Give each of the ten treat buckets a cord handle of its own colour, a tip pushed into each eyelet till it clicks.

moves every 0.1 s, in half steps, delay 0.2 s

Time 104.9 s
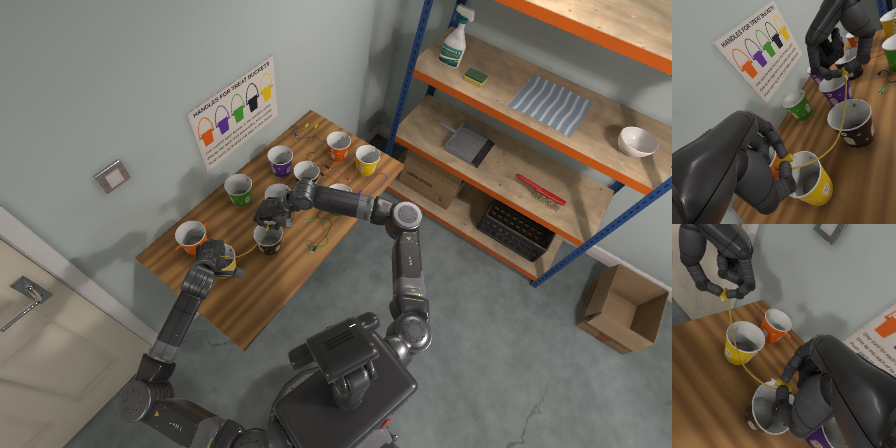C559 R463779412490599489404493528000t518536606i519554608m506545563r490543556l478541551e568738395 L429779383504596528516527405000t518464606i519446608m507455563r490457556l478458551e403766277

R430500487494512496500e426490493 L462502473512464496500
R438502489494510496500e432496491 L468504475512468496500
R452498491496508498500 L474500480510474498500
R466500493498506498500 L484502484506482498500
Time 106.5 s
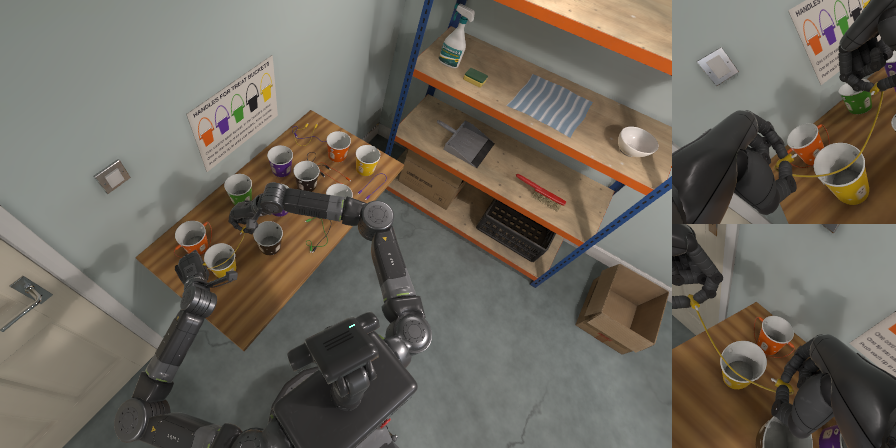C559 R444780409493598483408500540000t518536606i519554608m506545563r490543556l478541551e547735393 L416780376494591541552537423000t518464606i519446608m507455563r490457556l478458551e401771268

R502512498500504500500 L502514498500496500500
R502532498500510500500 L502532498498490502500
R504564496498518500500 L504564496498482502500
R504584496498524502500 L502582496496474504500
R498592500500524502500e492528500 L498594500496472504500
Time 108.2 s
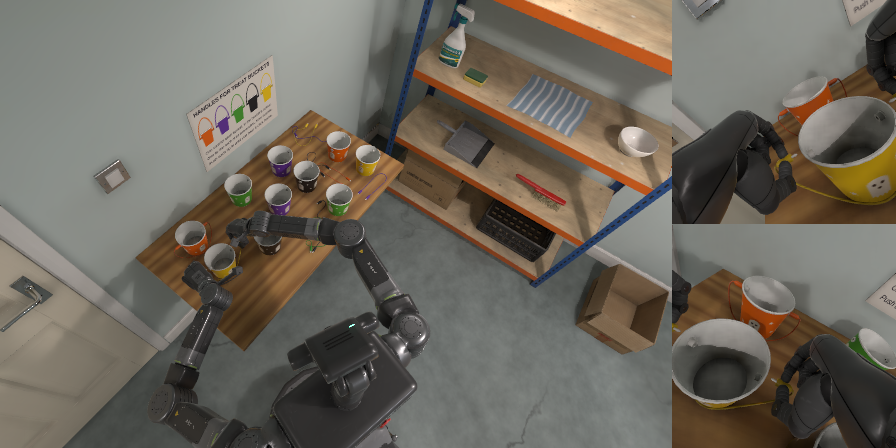C559 R432818416488598485423500564000t518536606i519554608m506545563r490543556l478541551e531753388 L405818385480592534572537441000t518464606i519446608m507455563r490457556l478458551e413787277

hold
hold
L502498498
hold
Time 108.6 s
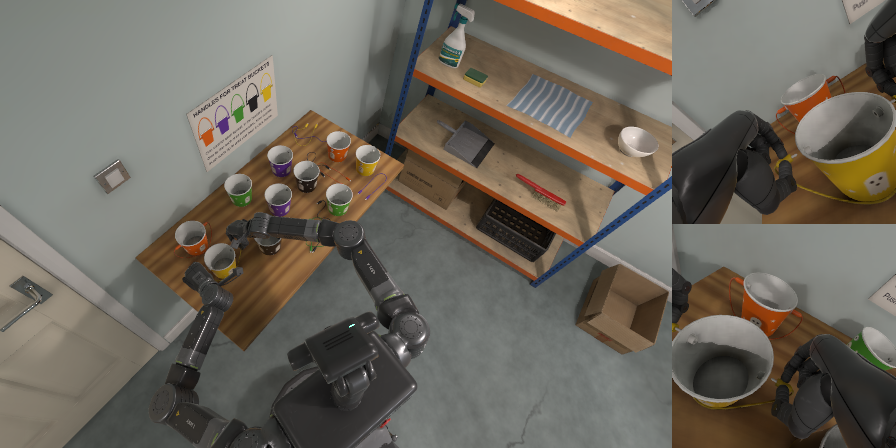C559 R431820416488598485423500563000t518536606i519554608m506545563r490543556l478541551e531755387 L405819385480592534572537441000t518464606i519446608m507455563r490457556l478458551e414788277

hold
hold
hold
hold
R500498496 L506496502
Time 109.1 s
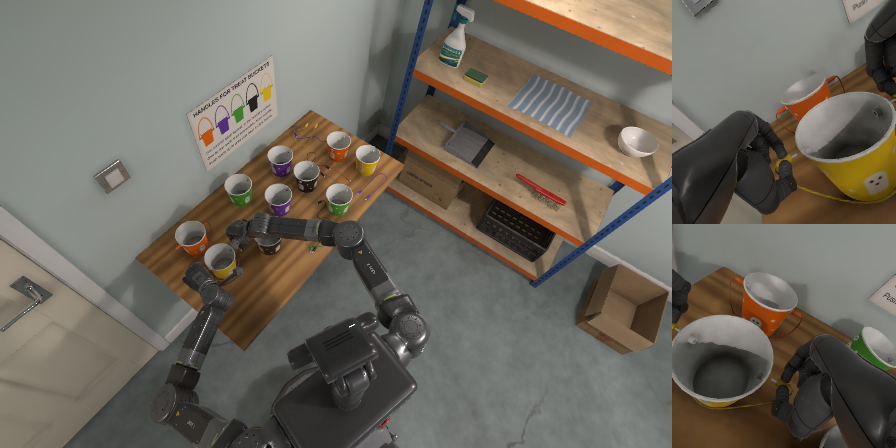C559 R431820416488598485423500564000t518536606i519554608m506545563r490543556l478541551e531755387 L405820385480592534572537441000t518464606i519446608m507455563r490457556l478458551e414788277

R500500494 L510496506
R500500494 L512496508
R500500494 L508496506t500487494e500494510
L504496504
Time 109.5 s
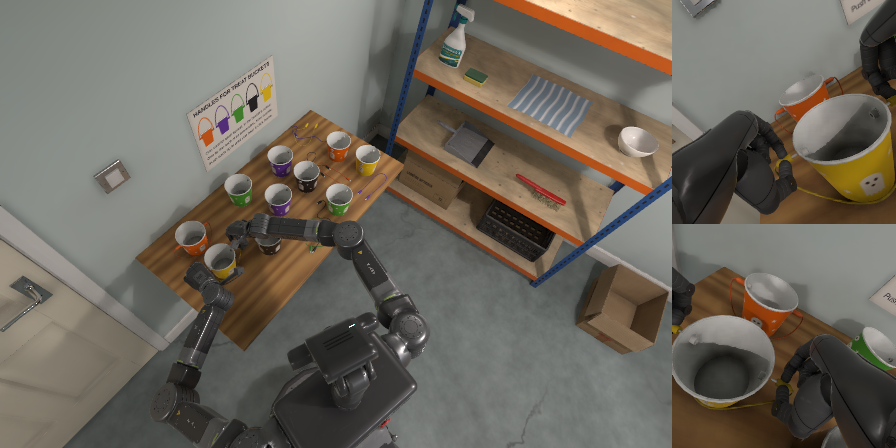C559 R431820416488598485423500564000t518536606i519554608m506545563r490543556l478541551e530755387 L406819386480592534571537441000t518464606i519446608m507455563r490457556l478458551e414788277

R498498494 L502498502
hold
R498498494t500512494
R498498494
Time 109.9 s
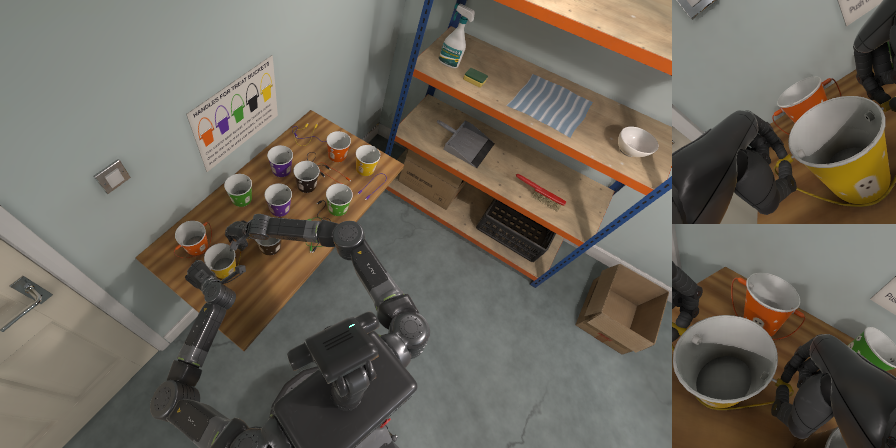C559 R431820415487598485423500564000t518536606i519554608m506545563r490543556l478541551e530755387 L407819387480592534572537441000t518464606i519446609m507455563r490457556l478458551e414787279

R498498494
hold
R500496496
L502496496
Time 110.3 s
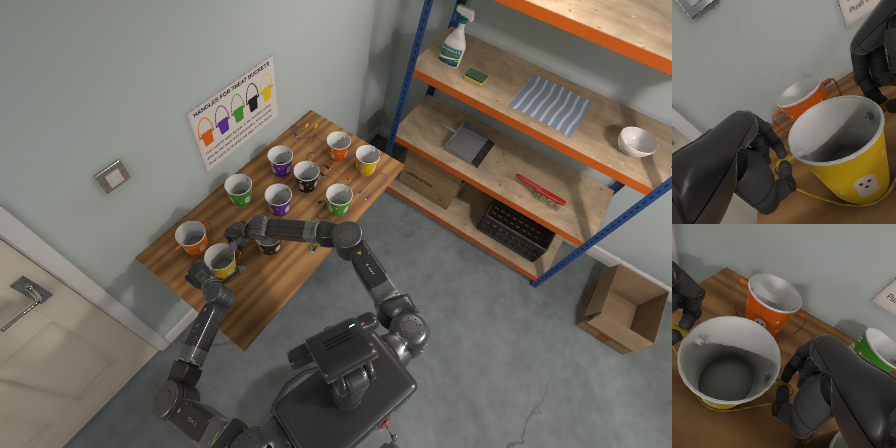C559 R430821414488598485423500564000t518536606i519554608m506545563r490543556l478541551e530755387 L407819387480592534572537441000t518464606i519446609m507455563r490457556l478458551e414788279

R502496498 L500498494
L498500496
L498502496
L500502498
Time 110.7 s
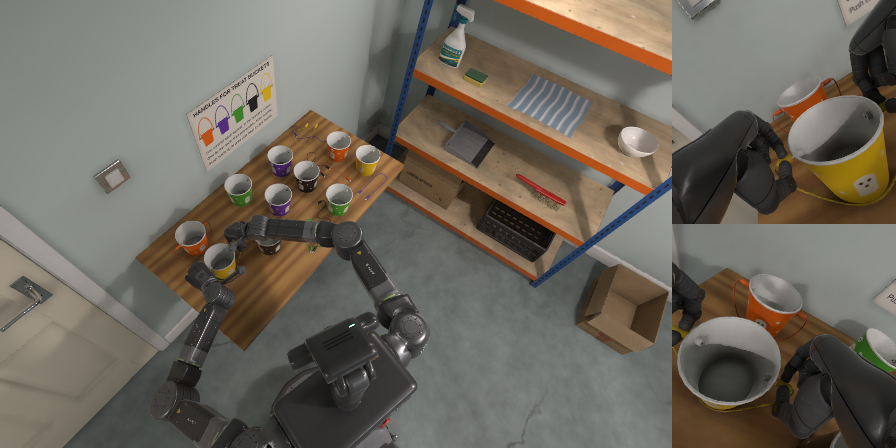C559 R430820414487598485423500563000t518536606i519554608m506545563r490543556l478541551e529755387 L407819387480592534571537441000t518464606i519446609m507455563r490457556l478458551e414788278

hold
hold
hold
hold
hold
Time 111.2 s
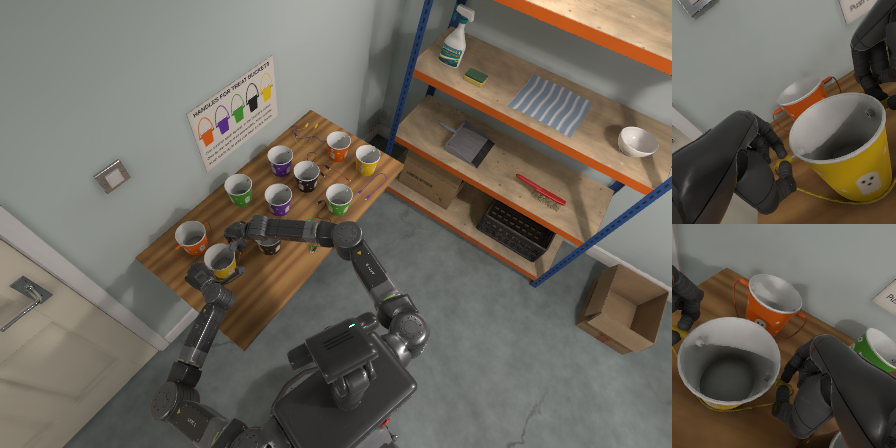C559 R430820414488598485423500564000t518536606i519554608m506545563r490543556l478541551e530755387 L406820387480592534572537441000t518464606i519446609m507455563r490457556l478458551e414788278

L502496500
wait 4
L502496498502502500500
L504496500
L504498502
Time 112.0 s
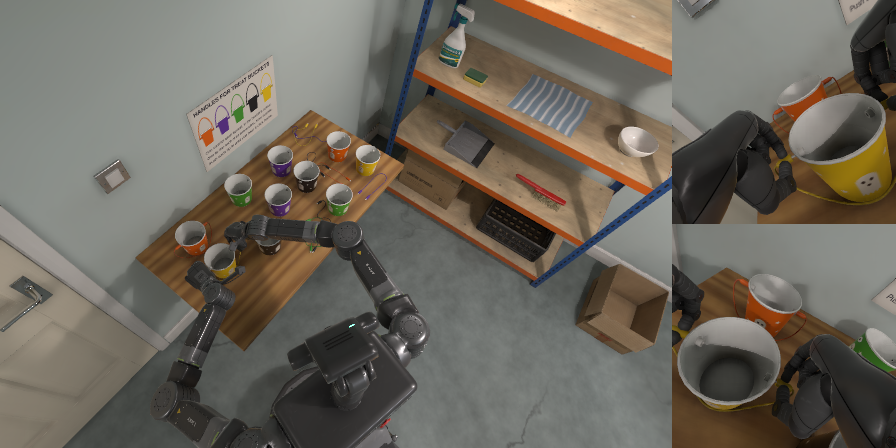C559 R430820414488598485423500564000t518536606i519554608m506545563r490543556l478541551e530755387 L407820387480592534571537441000t518464607i519446609m507455563r490457556l478458551e414788278

L506498504
hold
R502498498 L504498502
hold
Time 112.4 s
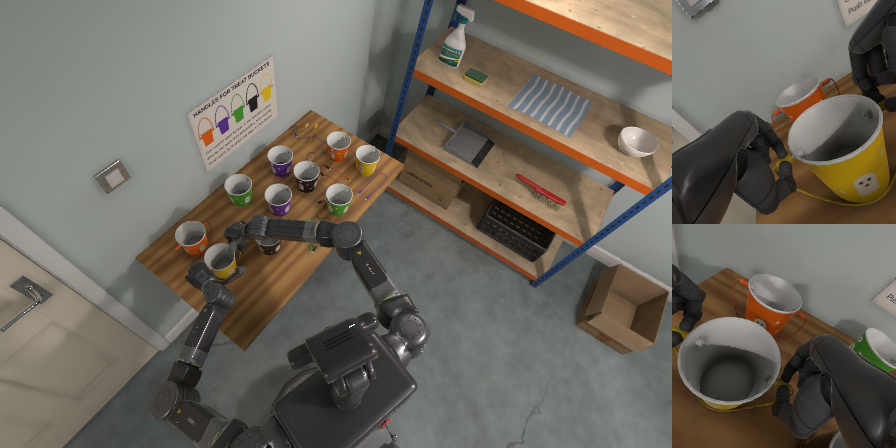C559 R430820415488598485423500564000t517536606i519554608m506545563r490543556l478541551e530755387 L407820387481592535571537440000t518464607i519446609m507455563r490457556l478458551e414788278

hold
hold
Rt501515493i504483486 L504496500t500484492i504518486
R500496496 Lt501484491i505518485
R498496494t501516492i504482485e490492498 L506496504
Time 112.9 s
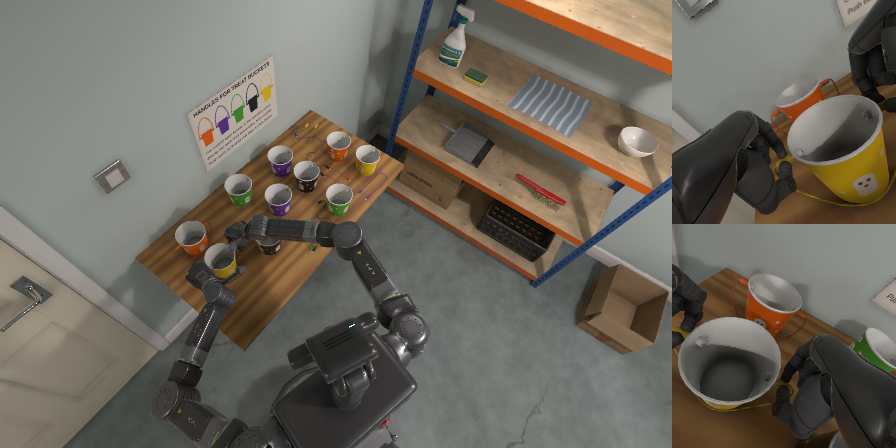C559 R430820415488598485423500564000t517536606i519554608m506545563r490543556l478541551e530755387 L407820387481592535571537440000t518464606i519446608m507455563r490457556l478458551e414788278

R496496490e492492496 L506496506
R494496488t502516492 L510496508
R492496486 L512496510
R490496484 L514498510
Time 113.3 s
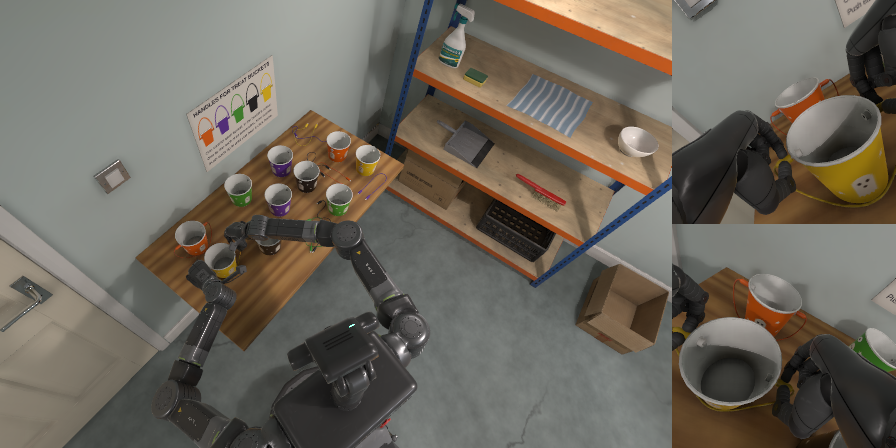C559 R430820414488598486423500564000t517536606i519554608m506545563r490543556l478541551e529754387 L407820388481592535571537440000t517464606i519446608m507455563r490457556l478458551e415788279

R490496484 L512498510
R492496486 L510498508
L510496506
R496496490 L508496502
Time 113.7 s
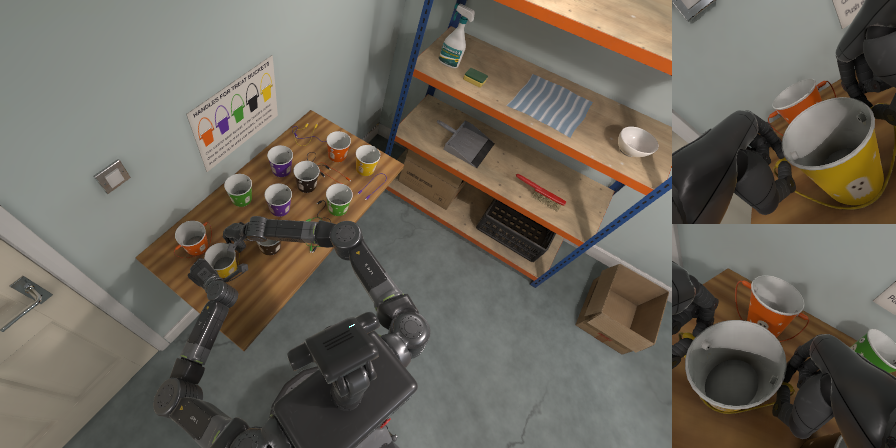C559 R429820413488598486423500564000t517536606i519554608m506545563r490543556l478541551e528754386 L408820389481592534571537441000t517464606i519446609m507455563r490457556l478458551e416788280

R498496492 L506496500
R498498494 L504496500
R498498494
hold
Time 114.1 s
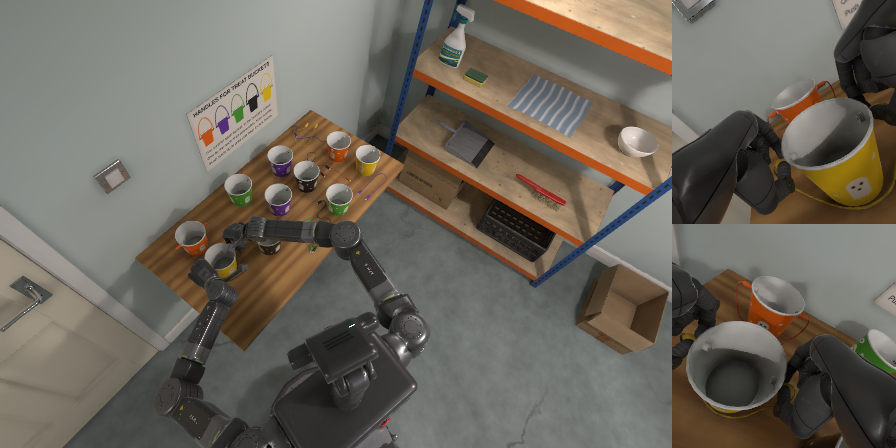C559 R429820413488598485423500564000t516536606i519554608m506545563r490543556l478541551e528754386 L409820389481592535571537441000t516464606i519446608m507455563r490457556l478458551e416788280

hold
hold
hold
hold
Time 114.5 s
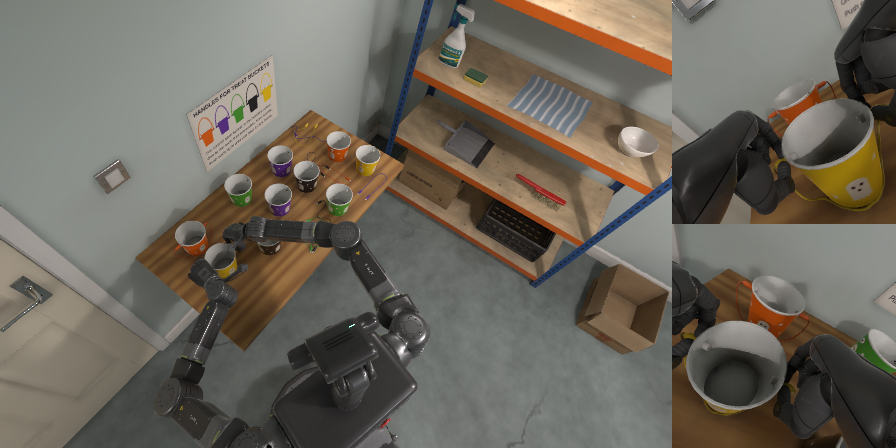C559 R429820413488598485423500564000t516536606i519554608m506545563r490543556l478541551e528754386 L409820389481592535571537440000t516464606i519446608m507455563r490457556l478458551e416788280

hold
Lt503482490i504517488
hold
hold
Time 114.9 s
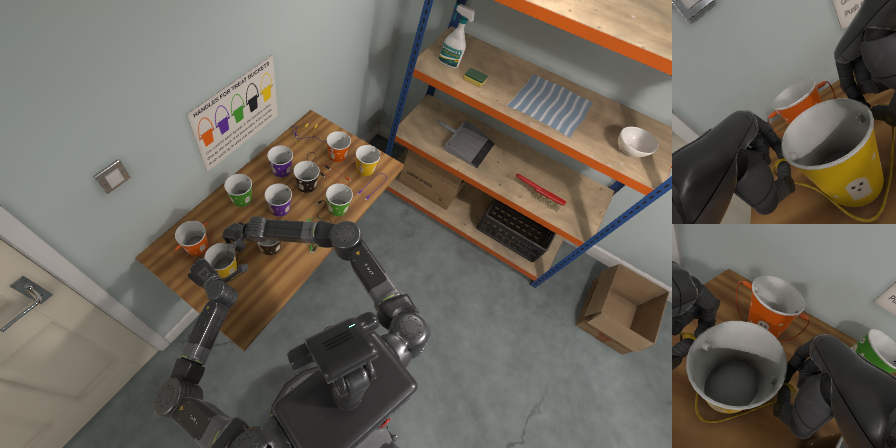C559 R429820413488598485423500564000t516536606i519554608m506545563r490543556l478541551e528754386 L409820389481592535571537440000t516464606i519446608m507455563r490457556l478458551e416788280

hold
hold
hold
hold
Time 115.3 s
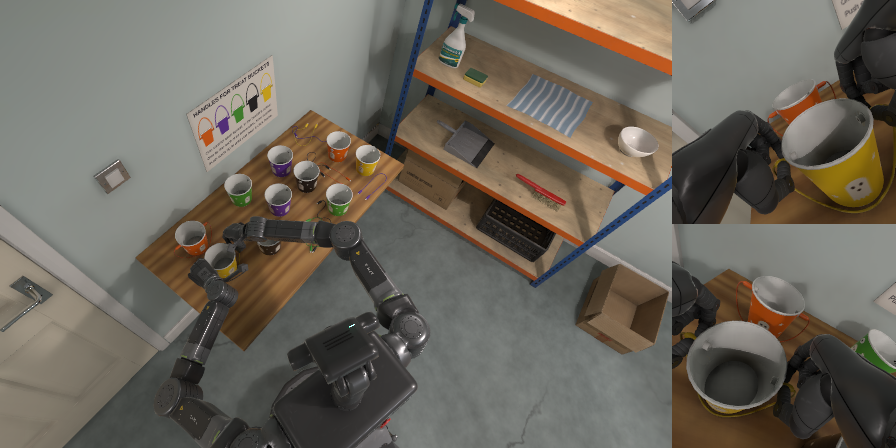C559 R429820413488598485423500564000t516536606i519554608m506545563r490543556l478541551e528754386 L409820389481592535571537440000t516463606i519446609m507455563r490457556l478458551e416788280

hold
hold
Rt505516492
hold
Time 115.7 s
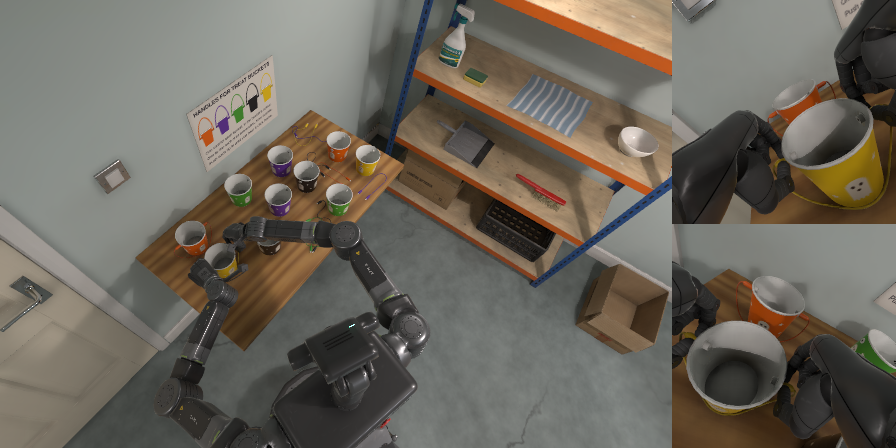C559 R429820413488598485423500564000t516536606i519554608m506545563r490543556l478541551e528754386 L409820389481592535571537440000t516463606i519446609m507455563r490457556l478458551e416788280

hold
hold
hold
hold
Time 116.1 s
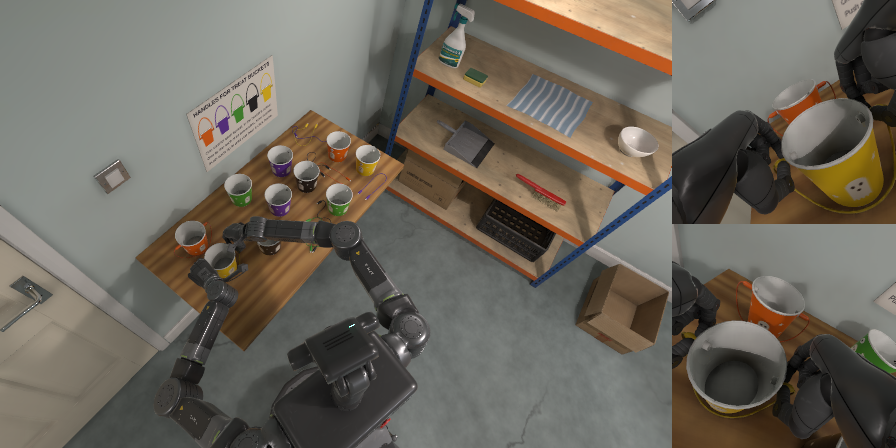C559 R429820413488598485423500564000t517536606i519554608m506545563r490543556l478541551e528754386 L409820389481592535571537440000t516463606i519446609m507455563r490457556l478458551e416788280

hold
hold
Li504518486
hold
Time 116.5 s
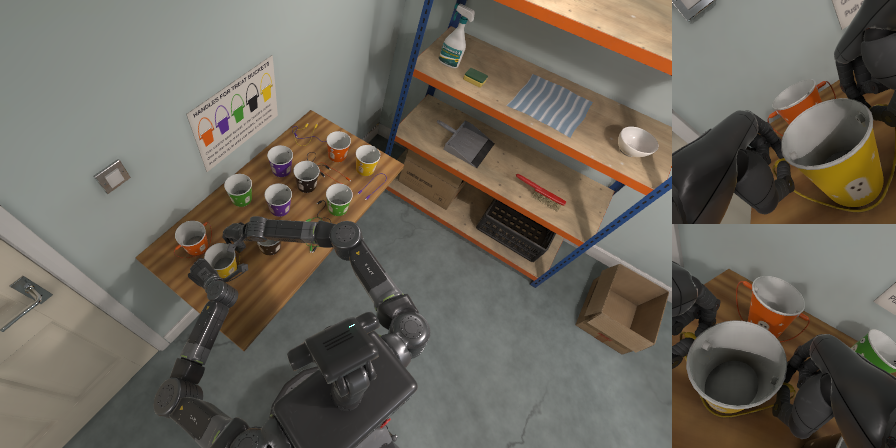C559 R429820413488598485423500564000t517536606i519554608m506545563r490543556l478541551e528754386 L409820389481592535571537440000t516463606i519445609m507455563r490457556l478458551e416788280

hold
hold
hold
hold
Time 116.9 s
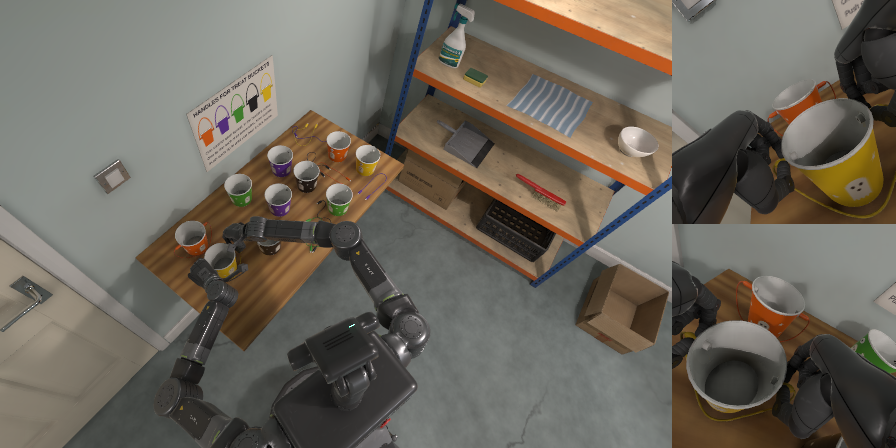C559 R429820413488598485423500564000t517536606i519554608m506545563r490543556l478541551e528754386 L409820389481592535571537441000t516463606i519445609m507455563r490457556l478458551e416788280

hold
hold
hold
hold
Rt504515492i504483487 Li504518487
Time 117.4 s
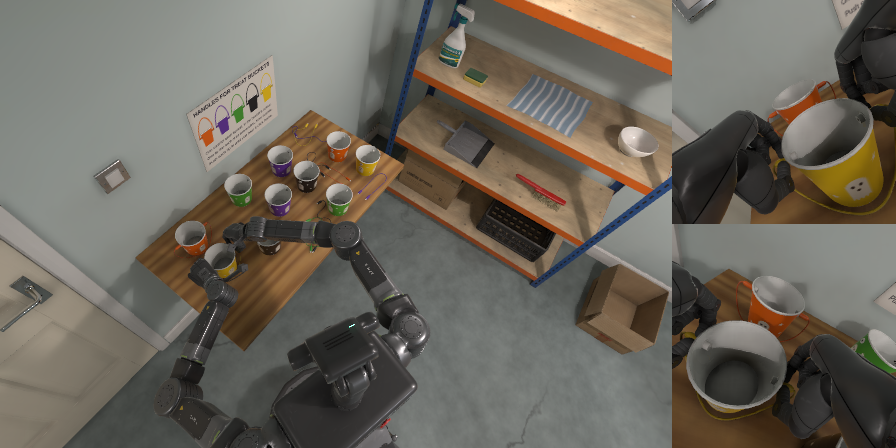C559 R429820413488598485423500564000t517536606i519554608m506545563r490543556l478541551e528754386 L409820389481592535571537441000t516463606i519445609m507455563r490457556l478458551e416788280

Rt502508497i502491494 Lt502492496i502509495
Rt500499500i501500500 Lt500501500i500501500
Ri500501500 Li500499500
Rt500498500i499502500 Lt500502500i499498500
R500498496500500500500t500498500i499502500 Lt500502500i499498500
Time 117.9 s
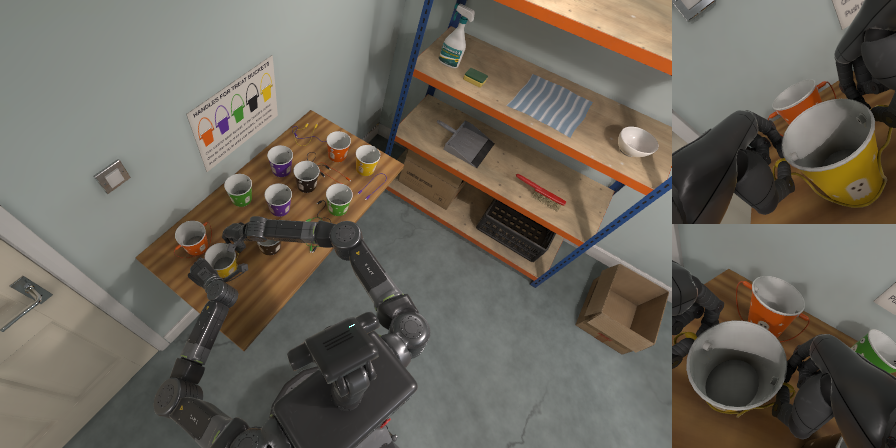C559 R429820413487598485423500564000t517535607i520555608m506545563r490543556l478541551e528754386 L409820390481592535571537440000t516465607i519445610m507455563r490457556l478458551e416788280

Rt500496501i499503499 Lt500504501i499497499
Rt500492501i499510499m500499505r500499504l500499503 Lt500508500i498489498m500501505r500502503l500502502
Rt500495501m500499506 Lt501506500i499491499m500500506r500502506l500502505
Rt500498499m500500506l501497504 Lt501503499m500500506r500502506l500501504
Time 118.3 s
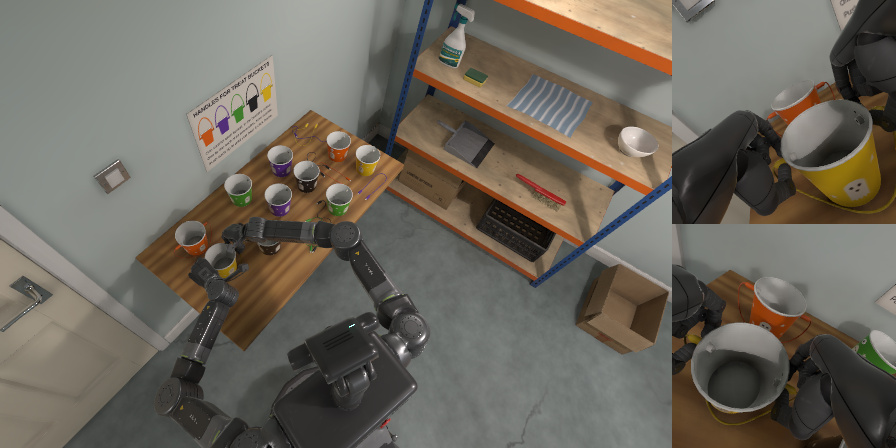C559 R428820412488598485423500564004t517531607i518558608m506545563r490543556l478541551e528754386 L409820390481592535571537440004t516467607i518442609m507455563r490457556l478458551e416788281

Rm500500506r501497504l501498503 Lt501500500i500499500m500500506r500500503l500500503
Rm500500505r501498504l501499503 Lm500501505r500500502
Lr500500502l500500502
R502494500m500500502r500500502l501500502 L500496498m500500502
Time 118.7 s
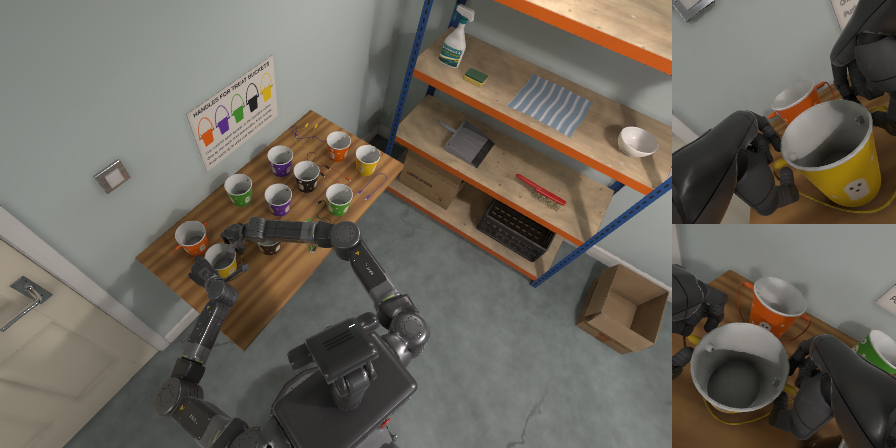C559 R428820412488598485423500564012t517528606i518566607m506544571r490540562l479539556e528754386 L409820390481592535571537440012t517472606i517434608m507456571r490460562l478460556e416788281

R504492500l500500502 Lr500500502
R504482502r499500502 L500490496r500500502l501500502
R504472502r500501501 L500482496r500500502
R510456500r500501501 L498470496
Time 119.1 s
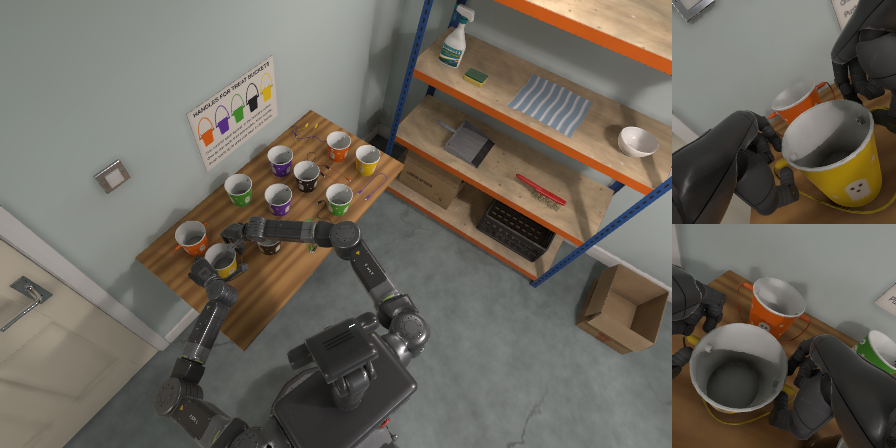C559 R429820413488598485423500564012t517528606i518566607m506544574r490539565l479539559e528754386 L409820390481592535571537440012t517472607i518434608m507456574r490460564l478460558e416788281

R518446498500500498500 L498460494l500501501
R536440497498502496500 L498452490
R556444493496504494500e548456521 L498450482498502498500e478476492
R578454489496506492500 L495450468
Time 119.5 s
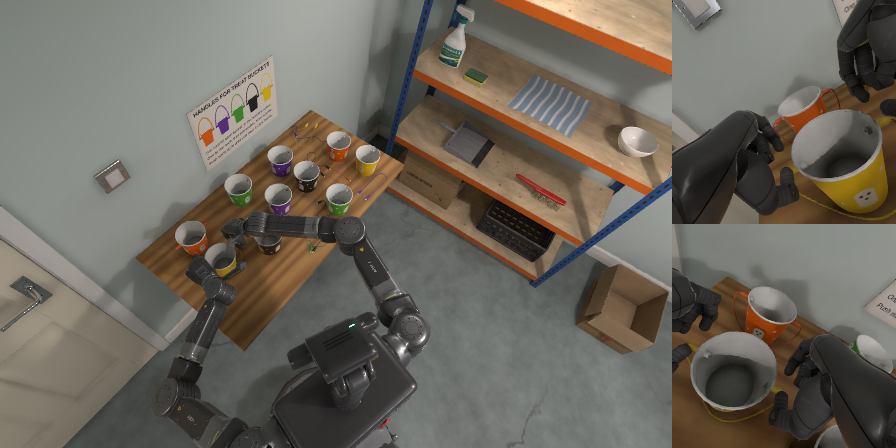C559 R431811413488598485423500564012t517528606i518566607m506544574r490540566l478539559e531750388 L408814389481592535571538440012t517472607i518434608m507456574r490460566l479461559e415786280

R596466482496506490500 L493454452496504500500
R604476480496506488500 L493464440494508500500
R610480480494506486500 L489470430492508500500
R608480480494506486500e586470509 L489476424492508498500
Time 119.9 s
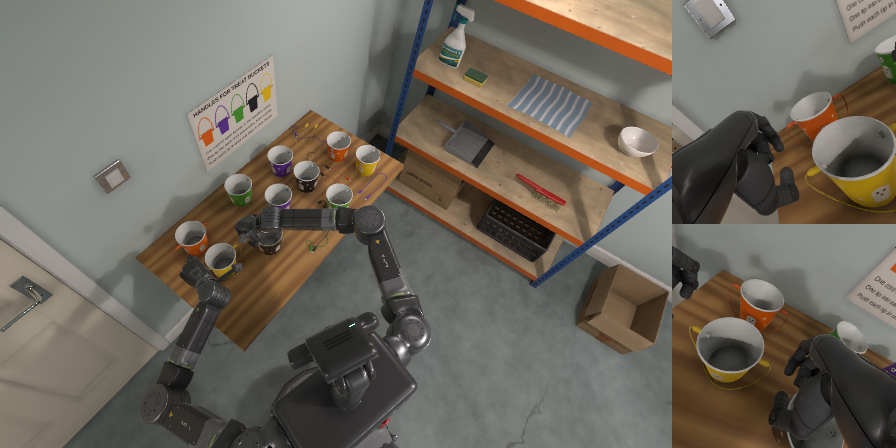C559 R446803411492598483426506567012t517528606i518566607m506544574r490540566l478539559e544741393 L407805382482592533570536438012t517472607i518434608m507456574r490460566l478461560e410783276

R610480480494506486500 L487478422492508498500
R610482480496508488500 L489478422492510498500
R610486480494508486500 L489480422492510498500
R610488480494506486500 L489478422492508498500
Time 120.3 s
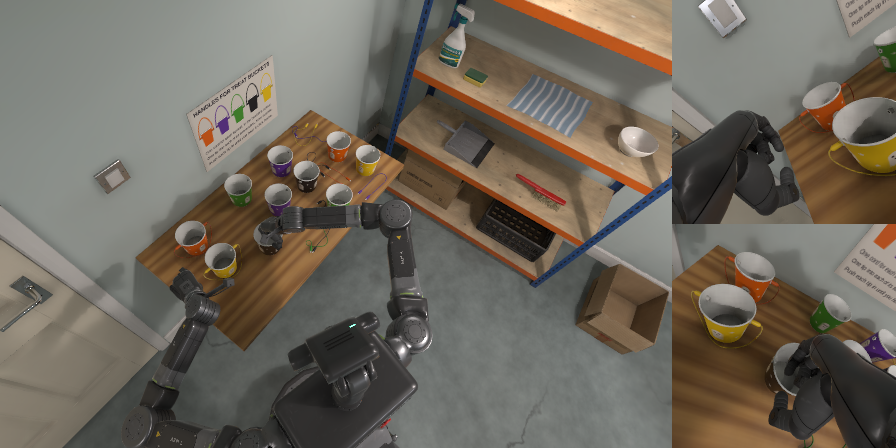C559 R468799407500598480430514570012t517528606i518566607m506544574r490540566l478539559e562736395 L405800367484594530566532433012t517472607i518434608m507456574r490460566l478461560e404779264

R610494480494506486500 L489482422490508500500
R610500480494506486500 L489486422490508500500e483466426
R610504480494508486500e584498479 L487492422492510498500e487462420
R610506480494508486500e584500475 L487494420492510498500e493460416
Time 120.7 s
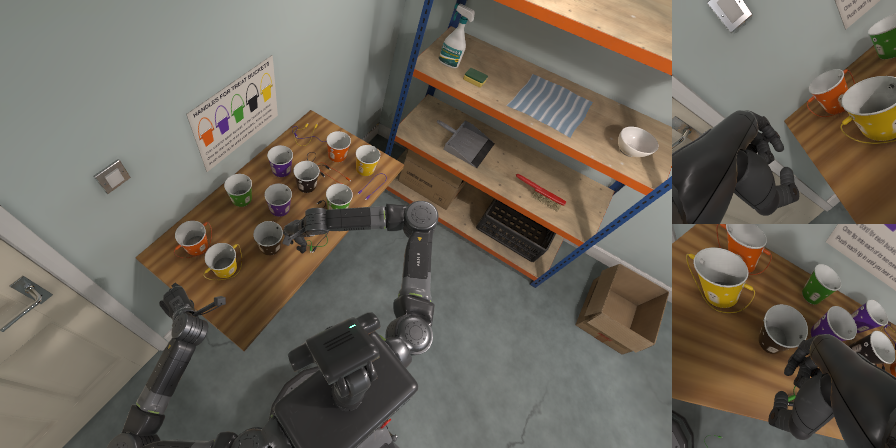C559 R490797403507597477435522573012t517528606i518566607m506544574r490540566l479539559e579734394 L402797351486596525562528427012t517472607i518434608m507456574r490460566l478461560e400774249

R610506482496506488500e581506469 L487494420492508498500
R610506482496506488500e587510463 L489494420492508498500
R612508480494506486500 L489494420492508498500
R602506482494506488500 L491494426492508498500
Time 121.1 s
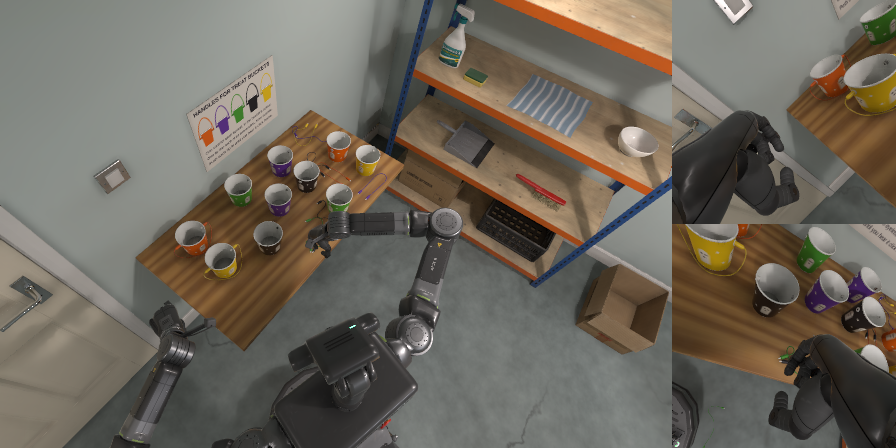C559 R514799399514595473441530575012t517528606i518566607m506544574r490540566l478539559e601735387 L400796334489597520557523421012t517472607i518434608m507456574r490460566l478461560e398764228

R590506484496506488500 L491496434492508498500
R570504489498504490500 L491498450494506500500
R548502491498504494500 L491498466496504500500
R526502496498502496500 L496498480
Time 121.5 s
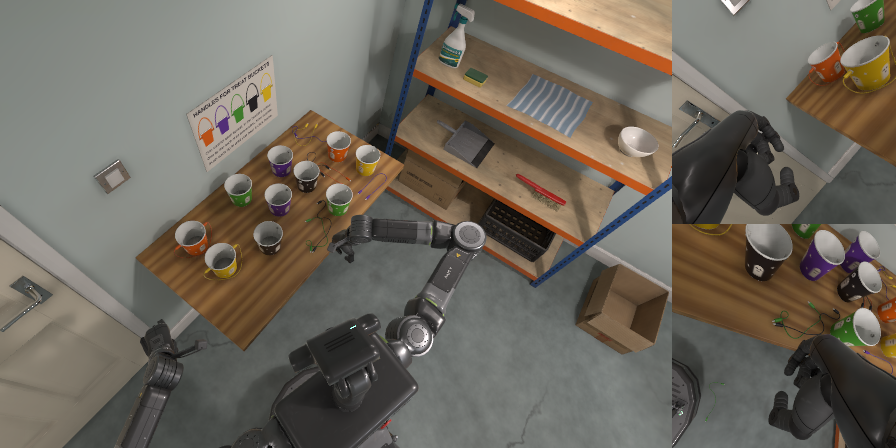C559 R533800396520593470447536577012t517528606i518566607m506544574r490540566l479539559e614739379 L398795320490598516553519417012t517472607i518434608m507456574r490460566l478461560e401756214

hold
hold
hold
R500498500
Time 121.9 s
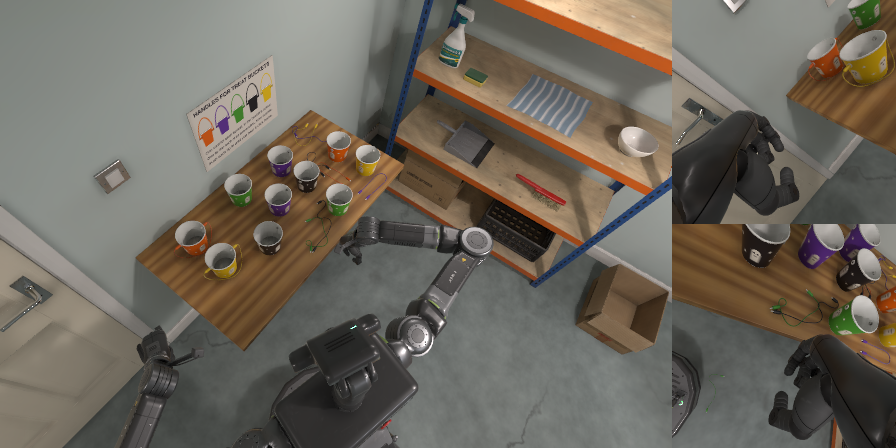C559 R536801395521593469448537577012t517528606i518566607m506544574r490540566l479539559e617740377 L397795318490598515553518417012t517472607i518434608m507456574r490460566l478461560e402754212

hold
L498500502
hold
hold
L498500500
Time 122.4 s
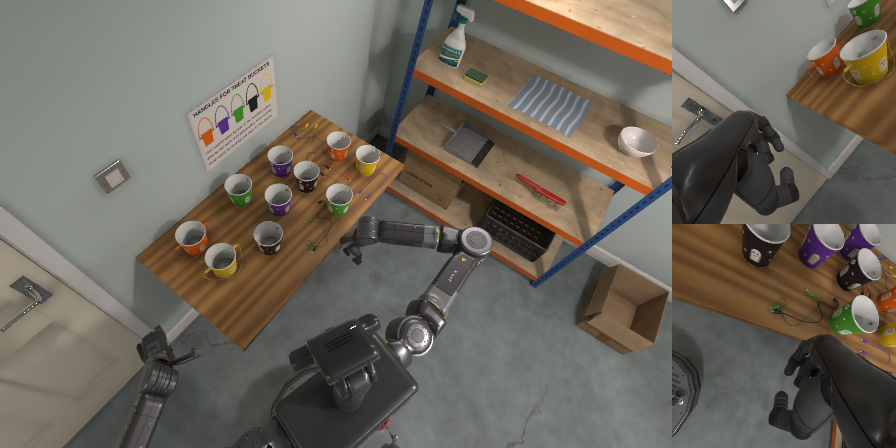C559 R536800395521593469448537577012t517528606i518566607m506544574r490540566l479539559e617740377 L397795318490598515553518417012t517472607i518434608m507456574r490460566l478461560e402754212

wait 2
B499500500
B492500500
B479501500
B465502500
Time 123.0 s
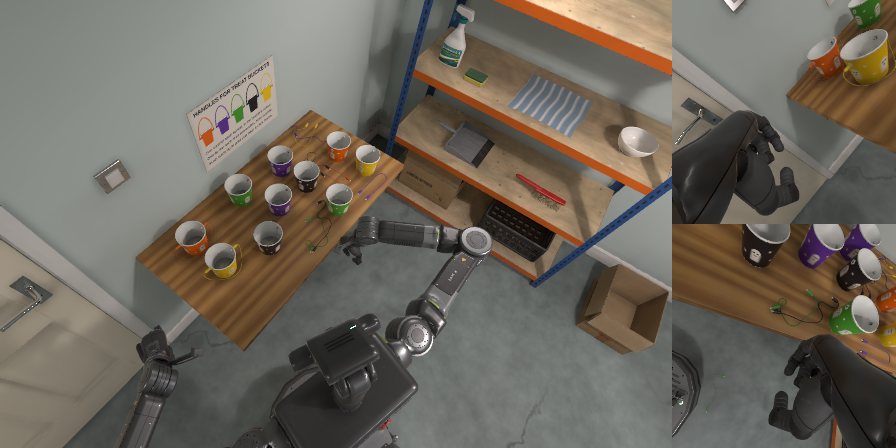C559 R536800395521593469448537577012t517528606i518566607m506544574r490540566l478539559e617740377 L397796318490598515553518417012t517472607i518434608m507456574r490460566l478461560e402754212

B455503500
B447503499
B445503499
B447503499
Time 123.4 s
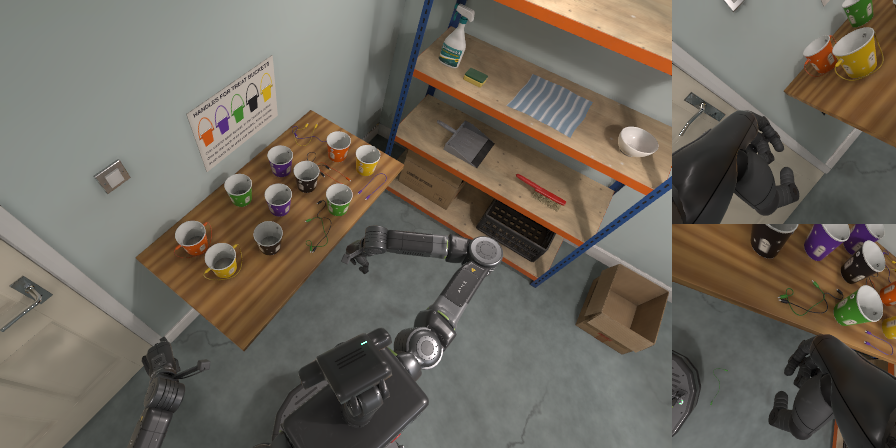C559 R544801384521593469448538577012t517528606i518566607m506544574r490540566l479539559e625740365 L404796307491598515553518417012t517472607i518434608m507456574r490460566l478461560e409753200

B453503500
B462502500
B474501500
R496502506 B488501500
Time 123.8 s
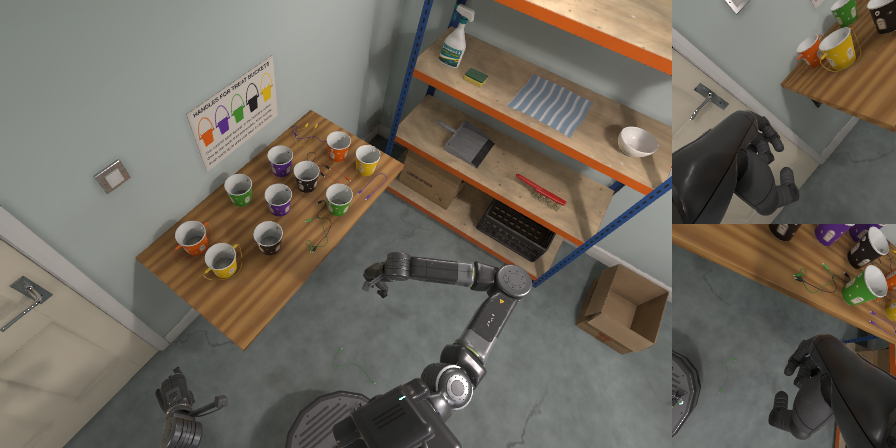C559 R558800362521593469448537577012t517528606i518566607m506544574r490540566l479539559e639740343 L419795286490598515552518417012t517472607i518434608m507456574r490460566l478461560e424754179

hold
hold
hold
hold
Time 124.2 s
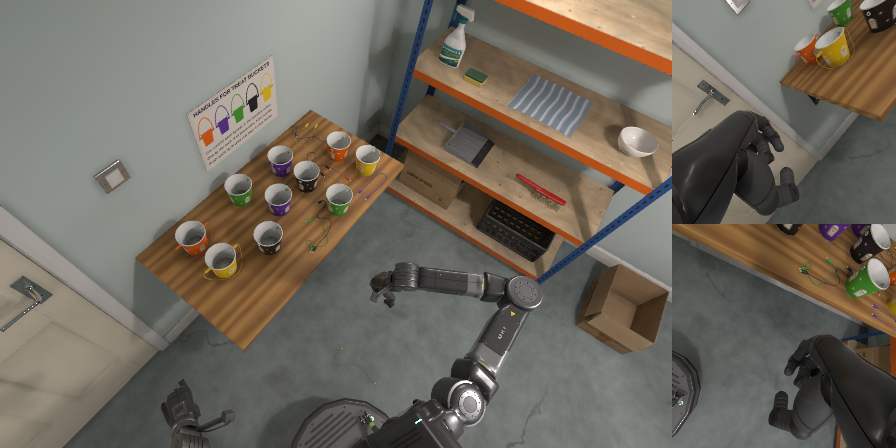C559 R560801359521593469448537577012t517528606i518566607m506544574r490540566l479539559e640740341 L421796282491598515552518417012t517472607i518434608m507456574r490460566l478461560e425754177

hold
hold
hold
hold
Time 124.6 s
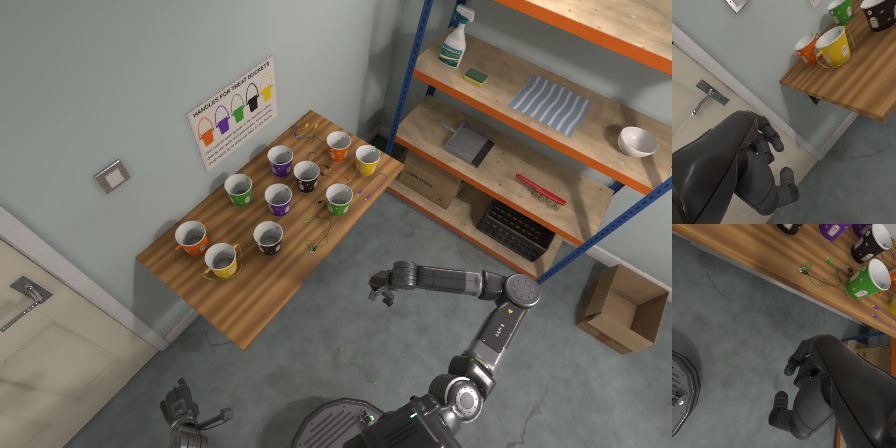C559 R560800359521593469448537577012t517528606i518566607m506544574r490540566l479539559e641740341 L421795282490598515552518417012t517472607i518434608m507456574r490460566l478461560e426754176

R502510500500504500500 L498508502
R508526498502508500500 L496516500
R516548494504514502500 L494530500
R520566492506520502500 L490544502
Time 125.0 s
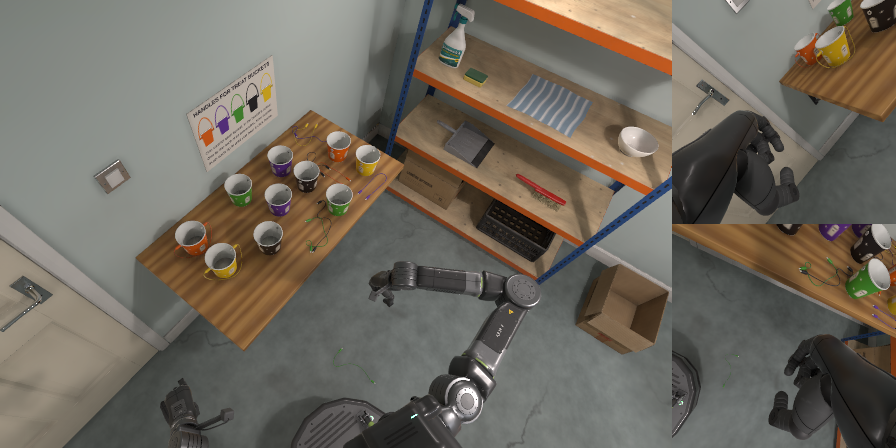C559 R560801359520593469449537577012t517528606i518566607m506544574r490540566l479539559e641740341 L421796282490598515552518417012t517472607i518434608m507456574r490460566l478461560e426754176

R524586492506526502500 L488558502
R528600492508530502500 L486568502
R532608489508532504500 L484570502
R532608487508532504500 L486572504
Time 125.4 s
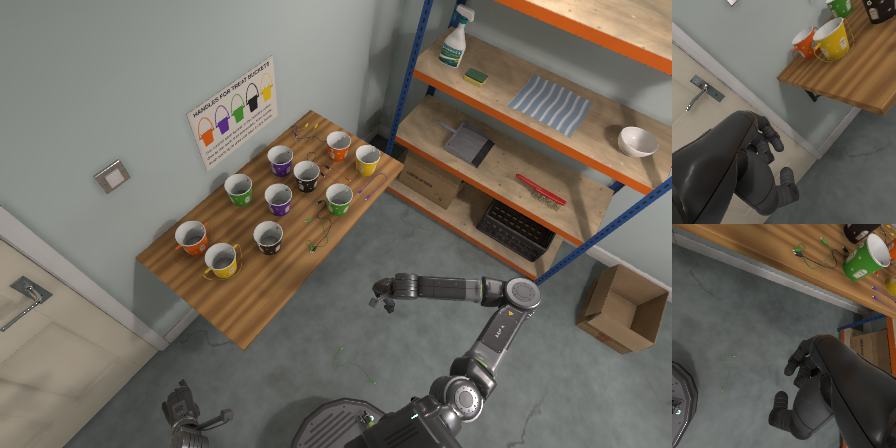C559 R564814358516594470459534584012t517528606i518566607m506544574r490540566l479539559e643743339 L419804283491598515552518417012t517472607i518434608m507456574r490460566l478461560e426756176

R532608485508532504500 L486572502
R528606484508532502500 L486570502
R526606480510532502500 L484570502
R524604474510532502500 L484570504
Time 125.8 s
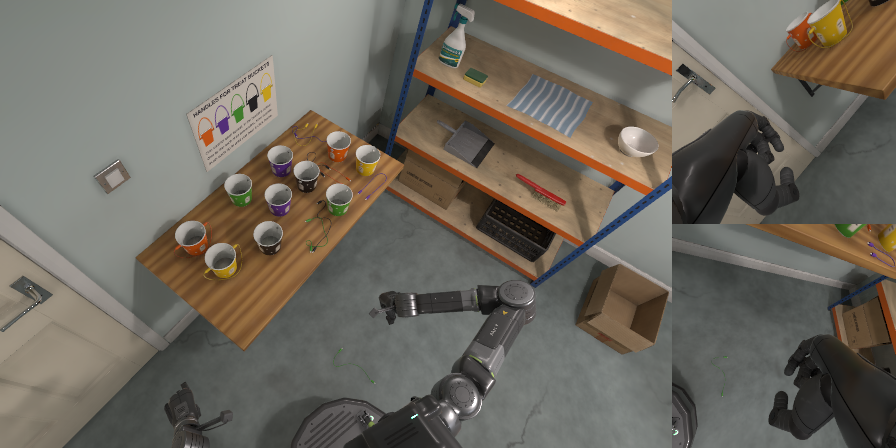C559 R571838355506596472480528594012t517528606i518566607m506544574r490540566l479539559e642749340 L416820283491598515552518417012t517472607i518434608m507456574r490460566l478461560e426763178

R521604468510532502500 L484572504
R521604464510534500500 L486572502
R519604462510534500500 L486572502
R517602462510532500500 L486570502
